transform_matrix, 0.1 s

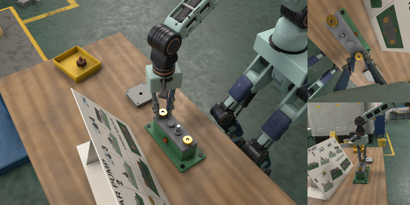R 629 73 104, 0 -1 -100, 97 -22 0, 27. Camera 926 619 840, -29 -60 -75, -89 45 -1
matrix: 0.223 0.975 -0.002 0.629 0.975 -0.223 -0.008 0.073 -0.008 0.000 -1.000 0.104; gripper: 0.027

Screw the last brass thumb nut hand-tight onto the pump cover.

matrix: 0.642 0.767 0.003 0.629 0.767 -0.642 -0.003 0.074 0.000 0.004 -1.000 0.105; gripper: 0.000
